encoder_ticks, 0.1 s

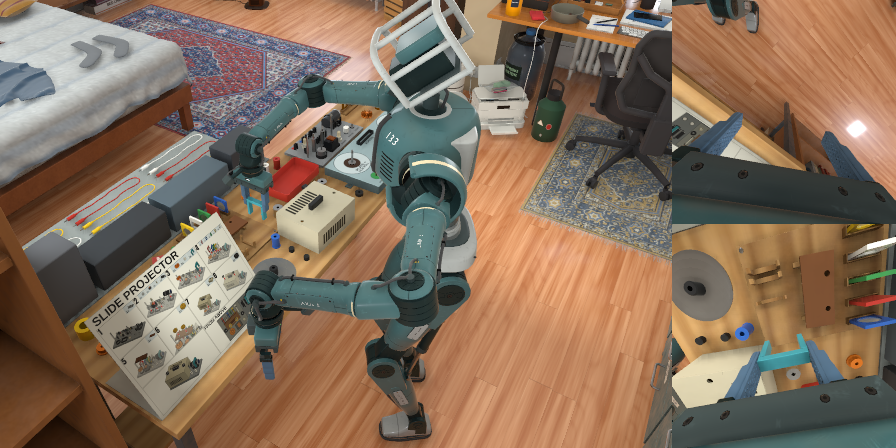R joints 82 24 -92 83 -97 84 1, 506 -85 122, 1 0 -100, 86 -50 1, 60. L joints 119 83 -130 101 91 -78 16, 390 468 150, 0 0 -100, 1 100 0, 110. Torso joints 449. Base. Camera 218 1213 1201, 3 -75 -67, -100 -3 -1
2984,2316,998,2997,946,2999,2054,60,3399,2992,572,3199,3088,1157,2233,110,449,0,0,2048

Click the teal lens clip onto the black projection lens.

3020,2388,1019,3043,978,3036,2023,50,3399,2991,572,3200,3088,1156,2234,110,449,0,0,2048
